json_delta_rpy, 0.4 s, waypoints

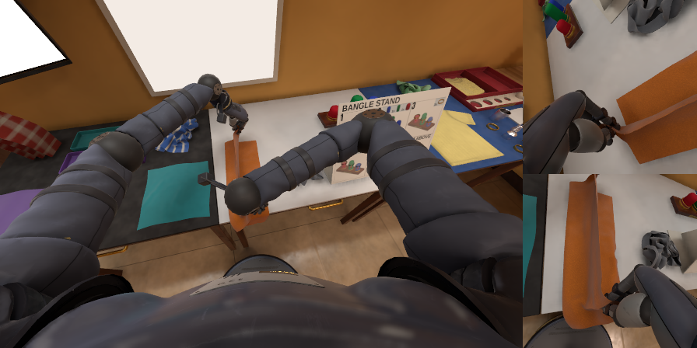R 320 32 869, -21 20 -96, 86 -42 -28, 0, tips 13 46 123, 22 50 126, 4 51 127, -13 47 121, -27 49 109. L 667 74 870, 11 25 -96, -25 94 22, 0, tips 15 -52 121, 23 -55 127, 5 -39 121, -12 -47 122, -28 -49 109. Base. Head -3 58. Camera 119 -3 1394, 53 -3 -85, -5 -100 0

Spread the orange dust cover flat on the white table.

{"right": {"position": {"x": 3.1, "y": -25.8, "z": -27.7}, "rotation": {"roll": 2.4, "pitch": 0.9, "yaw": -3.7}, "thumb": {"thumb_x": 8.1, "thumb_y": 38.4, "thumb_z": -25.1}, "index": {"index_x": -3.9, "index_y": -25.6, "index_z": -13.6}, "middle": {"middle_x": 1.1, "middle_y": -16.2, "middle_z": -9.3}, "little": {"little_x": 0.3, "little_y": 0.1, "little_z": -0.3}}, "left": {"position": {"x": 3.8, "y": -29.8, "z": -27.0}, "rotation": {"roll": 3.3, "pitch": -0.9, "yaw": -0.9}, "thumb": {"thumb_x": 6.4, "thumb_y": -30.7, "thumb_z": -20.4}, "index": {"index_x": -4.6, "index_y": 29.4, "index_z": -14.3}, "middle": {"middle_x": 0.9, "middle_y": 4.2, "middle_z": -2.2}, "little": {"little_x": 0.2, "little_y": -0.6, "little_z": 0.0}}, "base": {"forward": 0.1, "left": 0.0, "turn_left": 0.0}}
